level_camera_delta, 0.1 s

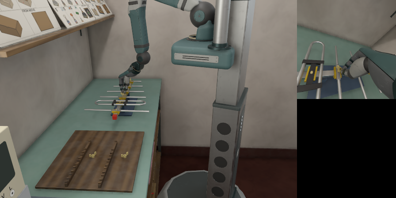R -159 506 1337, -13 98 -14, -76 0 65, 0, tips 15 41 124, 16 53 125, 6 45 63. Base. Camera 623, -1 39 92, 100 3 0

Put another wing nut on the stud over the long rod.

R500503500501501504500t501512496i502489496m500500500
